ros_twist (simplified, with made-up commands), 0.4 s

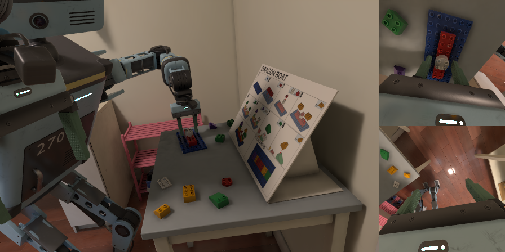R 443 -303 282, 0 0 -100, 0 -100 0, 110. L 386 321 46, -1 0 -100, -87 -48 1, 48. Base. Camera 709 -466 423, -35 86 -39, 94 31 -15

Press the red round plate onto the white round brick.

right_twist: {linear: {x: 0.000, y: 0.000, z: 0.000}, angular: {x: 0.00, y: 0.00, z: 0.00}}
right_gripper: {position: 0.110}
left_twist: {linear: {x: 0.059, y: -0.076, z: 0.064}, angular: {x: 0.00, y: 0.00, z: -0.08}}
left_gripper: {position: 0.048}
cmd_vel: {linear: {x: 0.000, y: 0.000}, angular: {z: 0.000}}
